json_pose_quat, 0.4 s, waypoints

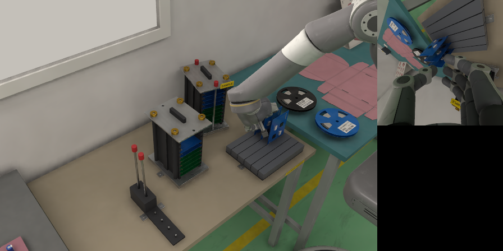R 540 66 993, 21 -65 -73, 54 70 -47, 11, tips 0 -18 176, 30 16 178, 0 16 178, -30 16 179. Base. Camera -54 920 1826, 57 -49 -66, -64 -77 1
{"arm": {"position": [0.540, 0.066, 0.993], "rotation": [0.197, 0.229, 0.900, -0.313], "gripper": 0.011, "thumb": [0.000, -0.018, 0.176], "index": [0.030, 0.016, 0.178], "middle": [0.000, 0.016, 0.178], "ring": [-0.030, 0.016, 0.179]}, "base": [0.000, 0.000, 0.000]}

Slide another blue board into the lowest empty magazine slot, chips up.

{"arm": {"position": [0.539, 0.000, 0.991], "rotation": [0.100, 0.479, 0.851, -0.192], "thumb": [0.000, -0.019, 0.176], "index": [0.030, 0.017, 0.178], "middle": [0.000, 0.017, 0.178]}}
